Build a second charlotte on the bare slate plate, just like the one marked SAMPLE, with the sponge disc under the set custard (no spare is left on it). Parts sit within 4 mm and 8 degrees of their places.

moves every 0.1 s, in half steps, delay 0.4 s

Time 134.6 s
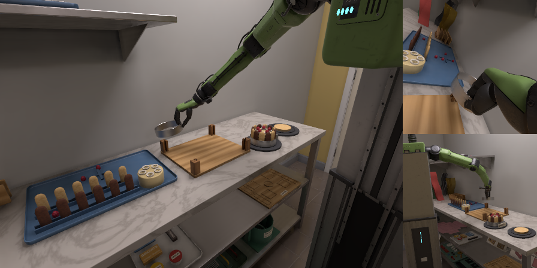C523 R478592492479598500402479499000t516541623i521554626m504552625r488558621e559502467

B455502440
B463501450
R493498498 B471501461
B481500474
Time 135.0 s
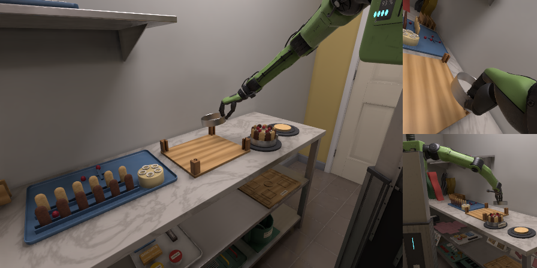C523 R536592518479598504404479521000t516541623i521553626m504552625r488558621e608502476

R492500499 B491500487
R490500498
hold
hold
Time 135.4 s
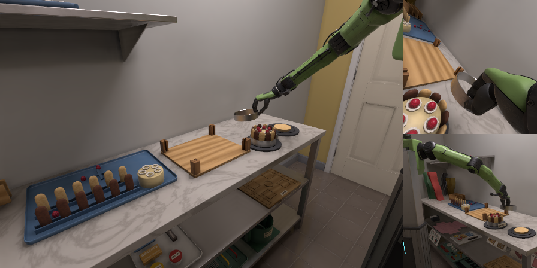C523 R579592528480598507409479535000t516541623i521553626m504552625r488558621e644502475

hold
hold
hold
hold
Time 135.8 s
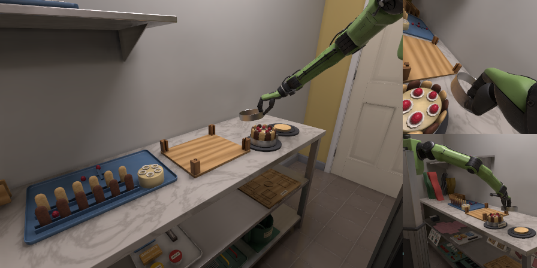C523 R583592528481598508409479537000t516541623i521553626m504552625r488557621e648502475

hold
R499494508500508497500
R503488520501518494500
R505484532502530490500t501528486i498477488
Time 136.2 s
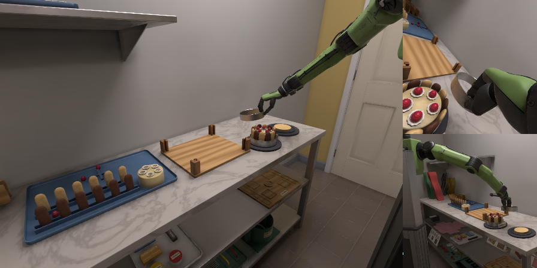C523 R584592528481598508410479537000t516541623i521553626m504552625r488557621e649502475

R507482538503540488500
R510482538507546489500
R516482536509550493500
R524484527512550496500
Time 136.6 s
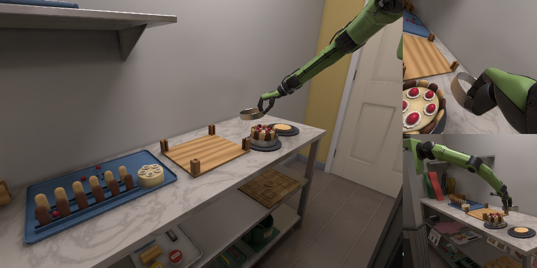C523 R585591530484598509412481543000t516541623i521553626m504552625r488558621e648500475

R533488519514550499500
R542494510514550502500e497490505
R548498502515550506500e503498500
R556504493515550509500e513510494
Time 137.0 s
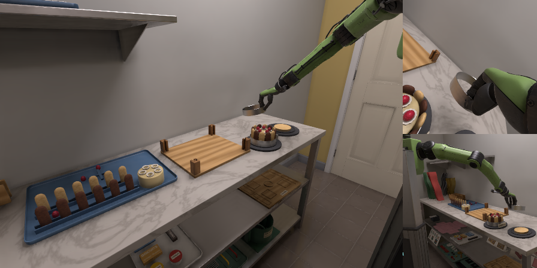C523 R588587539495599516429485569000t515540623i521553626m504552625r488558621e646493478

R563510486515550509500e526524487
R568516479513550510500
R567520475510548512500
R560520475509542511500
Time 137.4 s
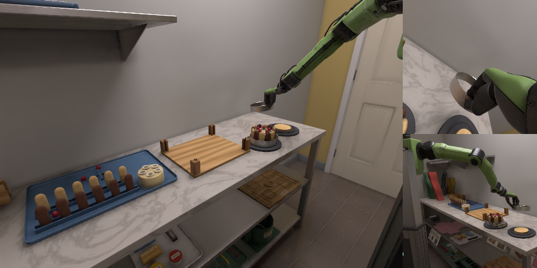C523 R596586542502597526459477588000t515540623i521553626m504552625r488558621e645490479

R549518478507534509500
R532512485505524506500
R518506491502514503500
R508502494503506500500
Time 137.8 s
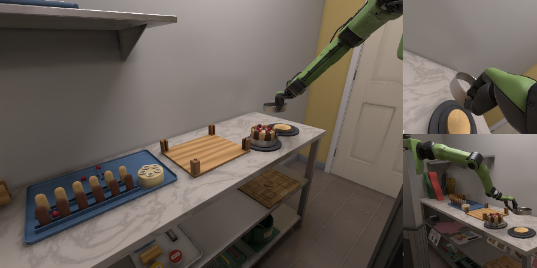C523 R610589538505594533495467594000t515540623i521553626m504552625r488558621e652496476

hold
hold
hold
hold
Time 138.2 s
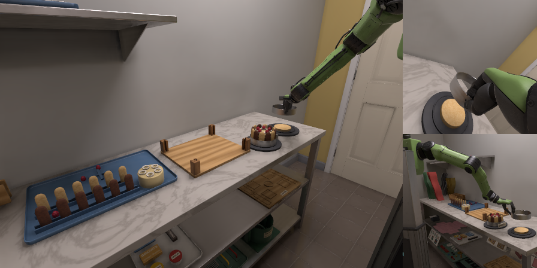C523 R618593535506593535515464592000t515540623i521553626m504552625r488558621e655502472

hold
R500496500
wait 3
R500496500
R500494500
Rr499497499
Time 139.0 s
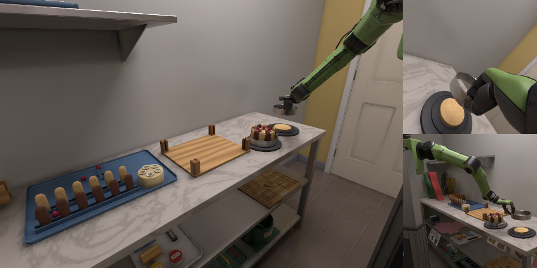C523 R618593535507593535516464592000t515540623i521553626m504552625r488558621e655502472

hold
hold
R500500500
R500512500e498512501
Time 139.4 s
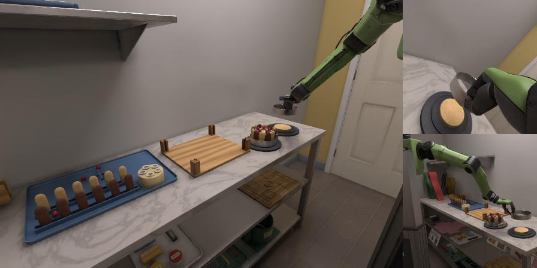C523 R618592535507593536516464592000t515540623i521553626m504552625r488558621e655502472

R499528498e500528503
R499542498e500542500
R500552500e502554496
R500554500e502556496
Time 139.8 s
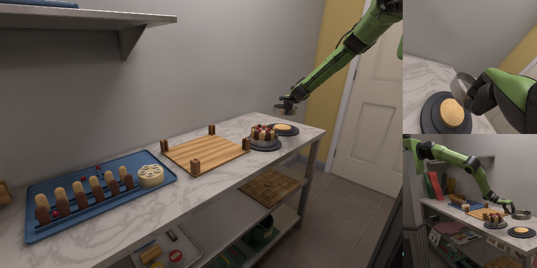C523 R618593535507593535516464592000t515540623i521553626m504552625r487558621e655502472

R499548498e500550497
R499546498e500546500
R500544500e500542500
R502544499e500542500
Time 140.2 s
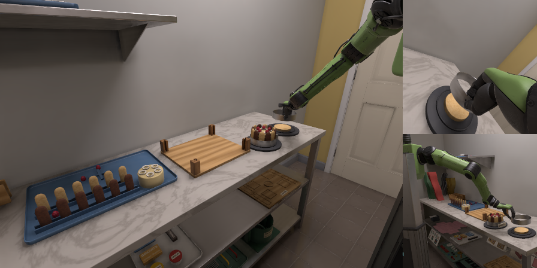C523 R618603535507593535516464592000t515540623i521553626m504552625r487558621e655510472

R500540500e500540503
R499534498e498532507
R499520498e498518507
Rt501528487m501491495r501496499
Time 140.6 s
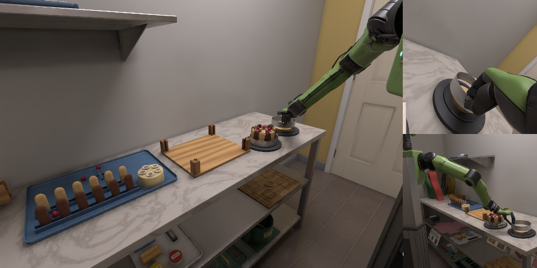C523 R618613535507594535516465592000t515540623i521553626m504552625r487558621e655521472

hold
hold
hold
Rt500523490i498481491m500493496
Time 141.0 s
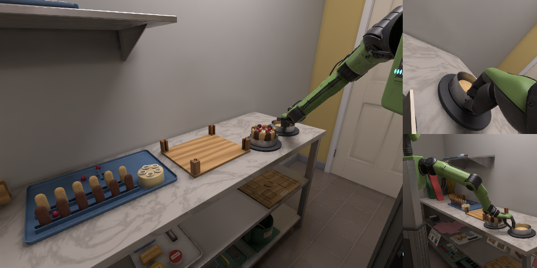C523 R618620535507593536516464592000t515541623i521553626m504552625r487558621e655529473

Rt500509497i499493497m500497499r500499499
Rt500499500i500501500m500501500r500501500
Rt500498500i501502500m500502500r500502500
Rt500497500i501502500m500503500r500503500
Rt500496500i500503500m500504500r500504500
